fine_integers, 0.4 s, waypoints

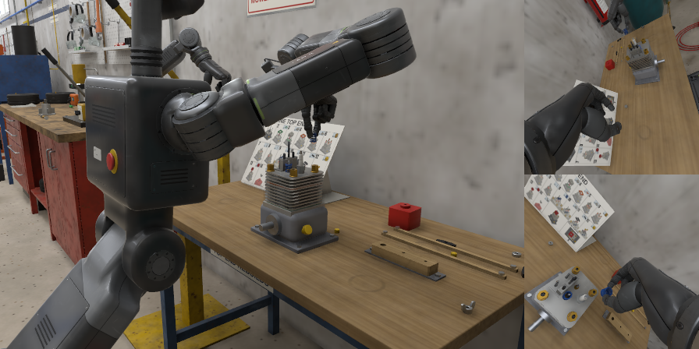R 444 -55 1059, -1 -1 -100, 96 27 -1, 7, tips 15 31 125, 16 60 125, 6 46 62, -10 43 56, -22 42 51. L 410 365 1113, -1 0 -100, -50 87 0, 15, tips 15 -26 124, 15 -68 125, 7 -43 74, -10 -40 66, -22 -39 60. Base. Camera -352 -892 1233, 58 78 -24, 80 -60 -1
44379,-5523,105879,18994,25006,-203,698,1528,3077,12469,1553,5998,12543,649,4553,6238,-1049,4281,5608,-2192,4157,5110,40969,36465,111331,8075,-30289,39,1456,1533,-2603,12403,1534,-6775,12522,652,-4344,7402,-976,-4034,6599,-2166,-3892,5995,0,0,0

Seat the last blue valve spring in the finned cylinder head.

43952,-618,102259,16915,26481,-48,0,1663,4042,12240,1630,5191,12325,645,4553,6226,-1072,4312,5596,-2115,4077,5187,40967,36463,111307,8075,-30289,43,1443,1562,-2621,12405,1527,-6758,12514,648,-4354,7423,-980,-4030,6551,-2147,-3895,6004,-9,-10,-4
